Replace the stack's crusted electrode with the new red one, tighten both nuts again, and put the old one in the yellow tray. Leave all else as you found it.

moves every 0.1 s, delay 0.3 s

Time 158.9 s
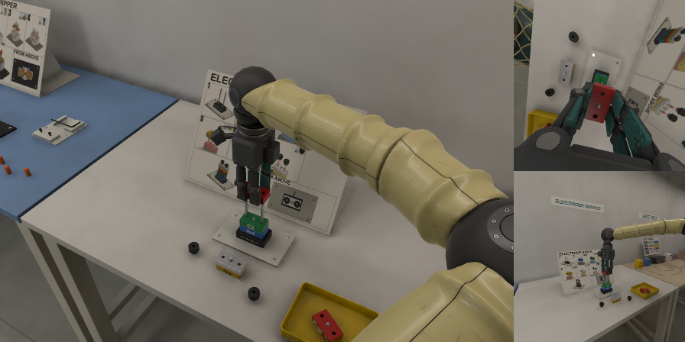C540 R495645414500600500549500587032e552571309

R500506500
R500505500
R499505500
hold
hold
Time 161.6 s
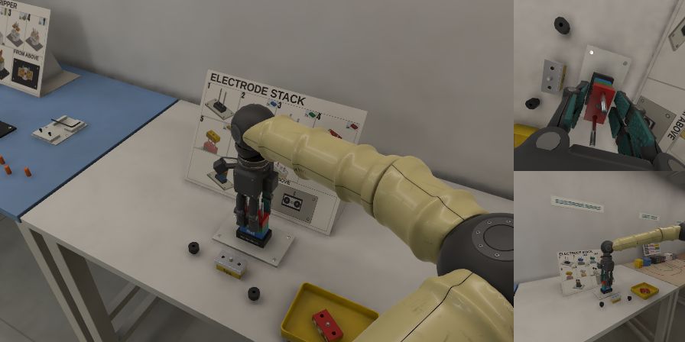C540 R495663414500600500549500587046e553579312

R500493500
R500485500
R499475500
R499468500
R500463500
R499464499
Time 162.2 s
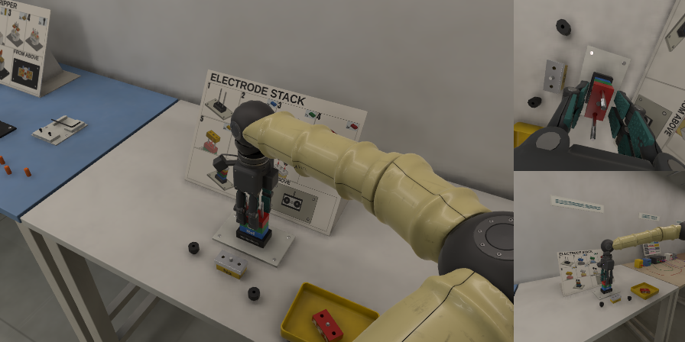C540 R495660414500600500549500587046e553578312

R495473491e501490492
R489486480499500500505
R484500469
R480511463
R481525463
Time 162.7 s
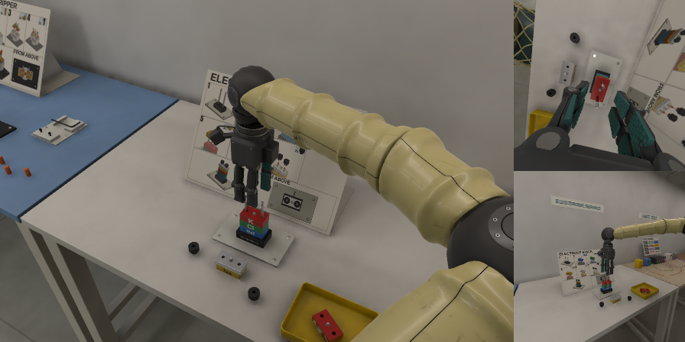C540 R494644414500600501549500587046e552570308

R483535469
R489538480
R494534490
R497525496500500501503
R499517498500500500503
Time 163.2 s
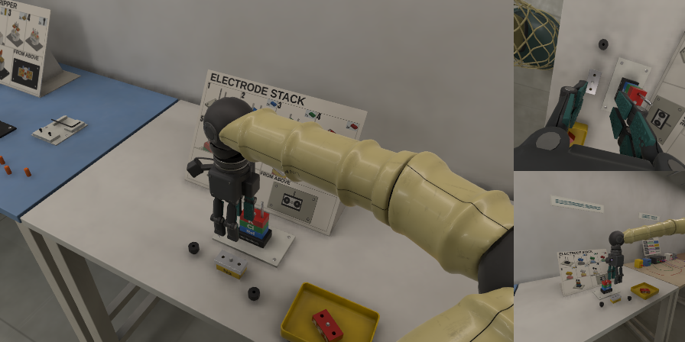C540 R485650397500600500549500587051e556571302

R500508500500500500495
hold
hold
hold
hold
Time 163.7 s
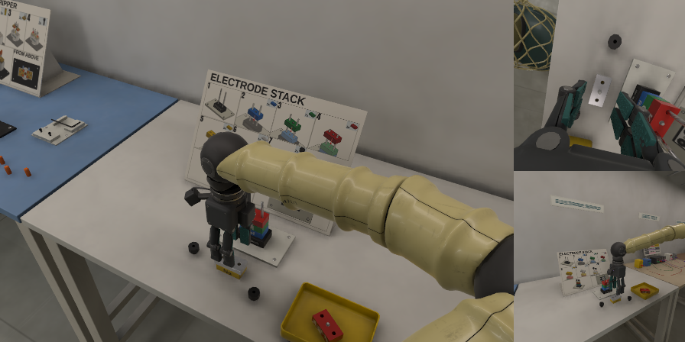C540 R483664392500600500549500587054e557575303

hold
R499505500
R499511500
R500518500e502512504
R500524501500499500500
R500526500
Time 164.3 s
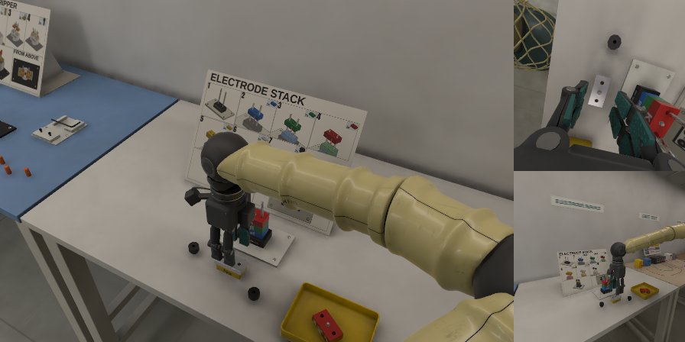C540 R483665392500600500549500587048e557576303

R499523500
R499517500
R500510500
R500504500
hold
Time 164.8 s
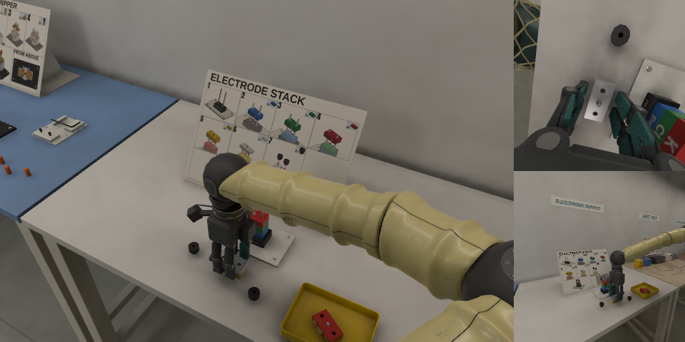C540 R483675393500600500549501587048e557582306

hold
R500500500500500500460
R500500500500500500460
R500500500500500500460
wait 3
R500500500500500500464
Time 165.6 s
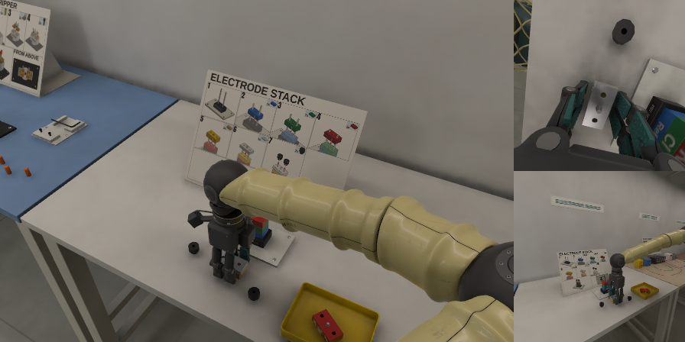C540 R483679393500600500549500587048e558583307

hold
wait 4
R499494500
R499486500
R500477500
R500472500
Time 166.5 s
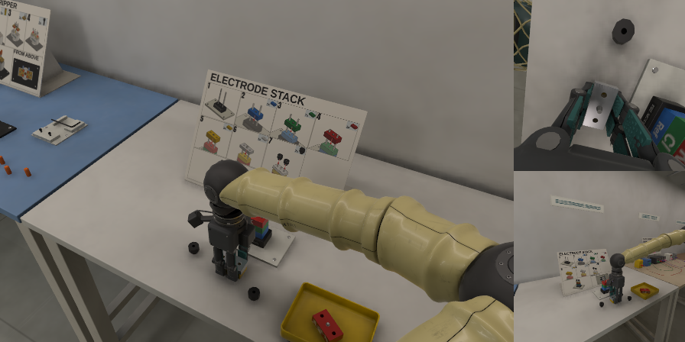C540 R483679393500600500549500587032e558583307

R499476500
R499483500
R500492500
R500497500
hold
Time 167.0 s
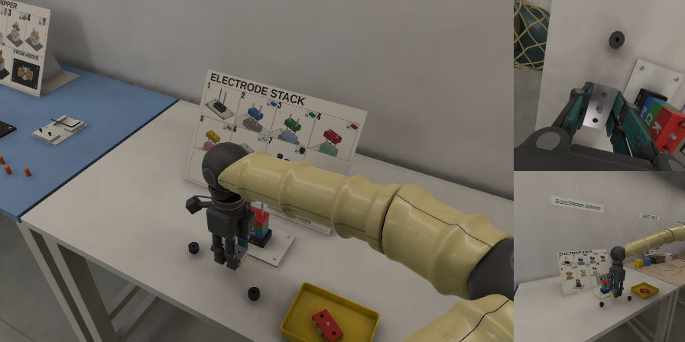C540 R483668393500600500548500587032e557578304

hold
R500495501
R502488503
R503480506e499495498
R504473509e499493497
R507465514
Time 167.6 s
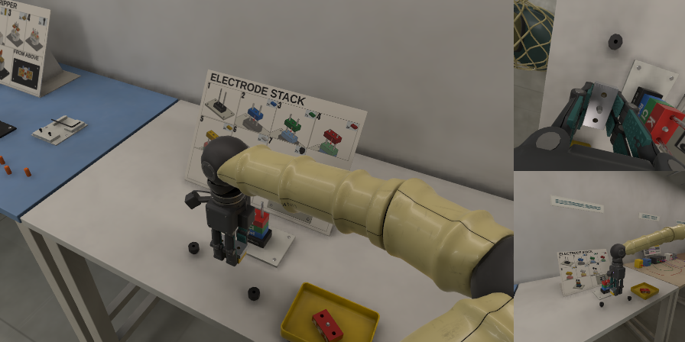C540 R483666393500600500549500587032e557576304

R510460518
R513460524
R516464529
R516475530
R515487527
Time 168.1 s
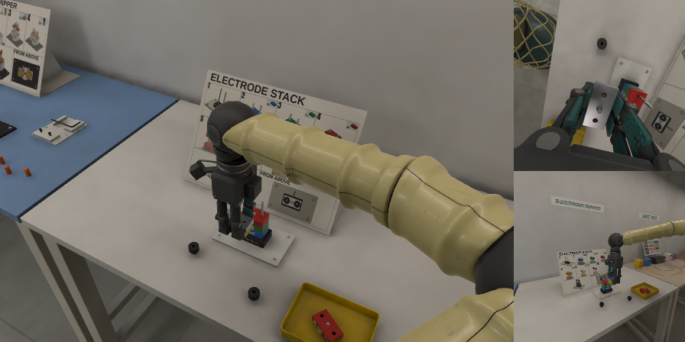C540 R486650399499600500549501587032e555571303

R511502520
R507513512
R503517505
R500512501
R499506500
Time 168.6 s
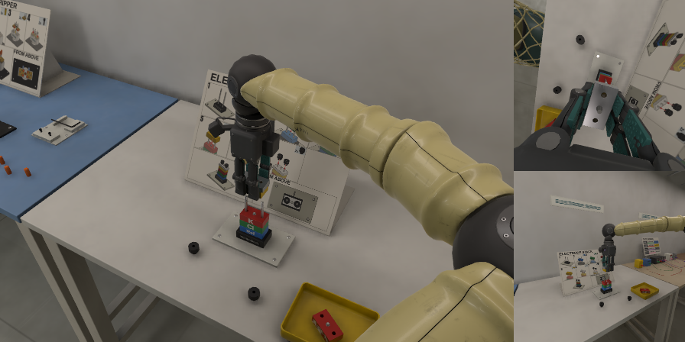C540 R494639412499600499549501587032e551569308

hold
hold
hold
R500502499
R500504499
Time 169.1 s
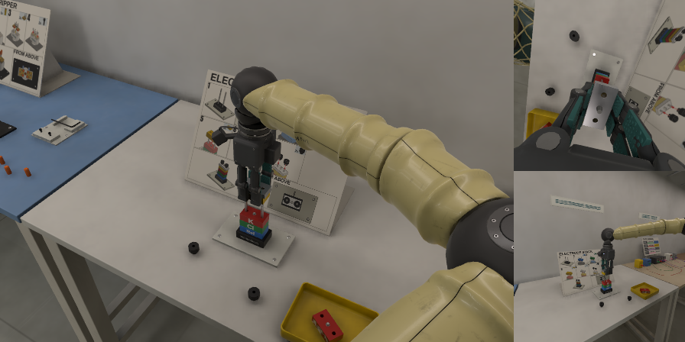C540 R495645414500600500549500587032e551571309

R500506499
R499506499
R499505500
R500504500
R500502500
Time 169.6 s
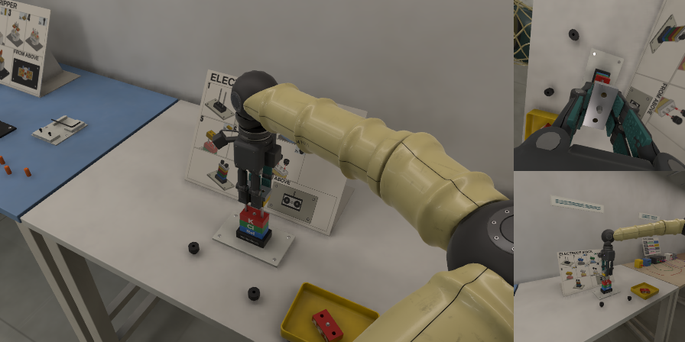C540 R496647414500600500549500587032e552572309

hold
hold
R500504500
R500509500
R500514500
R500516500
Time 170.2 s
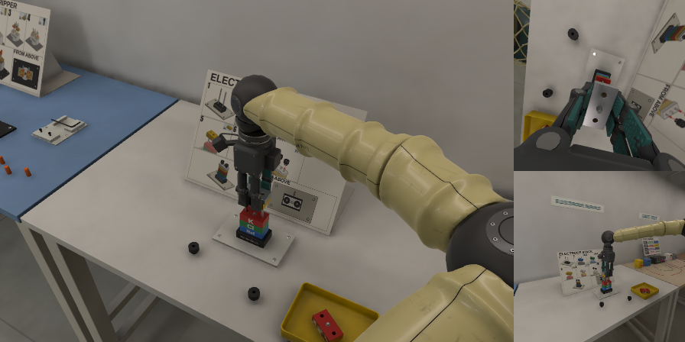C540 R495649414500600500549500587032e552573310

R500521500
R501521501
R500510500
R500505500
hold
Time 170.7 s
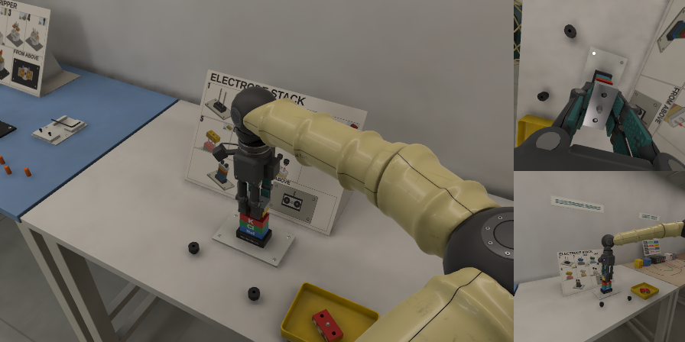C540 R495656414500600500549500587032e553576311

hold
R500502500500501500514
hold
hold
hold
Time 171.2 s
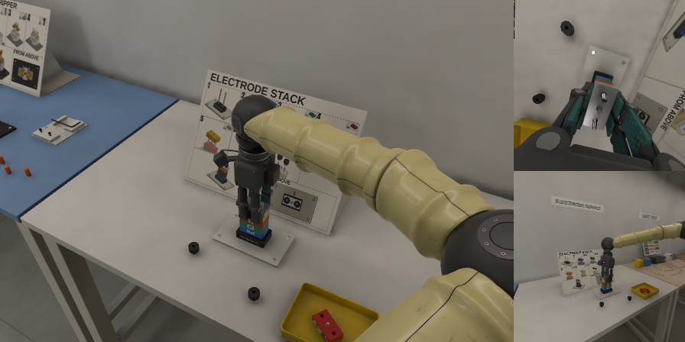C540 R495658414500600500548500587032e553577311

hold
hold
hold
R500494500e501501499
R500486500
